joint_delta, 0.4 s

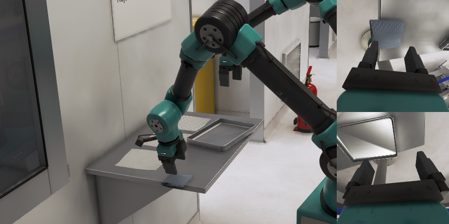R joints -3 33 93 -24 57 17, 652 -313 200, 0 0 -100, 0 -100 0, 94. L joints -1 36 112 -1 28 10, 570 220 68, 6 -34 -94, 14 -93 34, 60. Camera -325 1479 773, 55 -77 -32, -82 -57 -5

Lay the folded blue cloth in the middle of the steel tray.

L624510426866630087504
